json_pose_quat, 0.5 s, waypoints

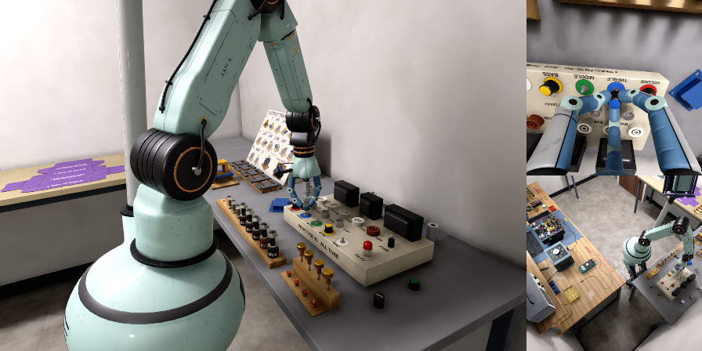R 356 154 95, 1 -3 -100, 44 90 -2, 15, tips 0 -14 146, 13 7 146, -15 9 146. Base. Camera -104 -574 493, 39 86 -33, 90 -43 -5
{"arm": {"position": [0.356, 0.154, 0.095], "rotation": [0.006, 0.225, 0.974, -0.014], "gripper": 0.015, "thumb": [0.000, -0.014, 0.146], "index": [0.013, 0.007, 0.146], "middle": [-0.015, 0.009, 0.146]}, "base": [0.000, 0.000, 0.000]}

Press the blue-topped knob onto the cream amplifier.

{"arm": {"position": [0.357, 0.155, 0.089], "rotation": [0.021, 0.225, 0.973, -0.039], "gripper": 0.000, "thumb": [0.000, 0.002, 0.138], "index": [-0.006, -0.001, 0.135], "middle": [0.005, -0.003, 0.134]}}
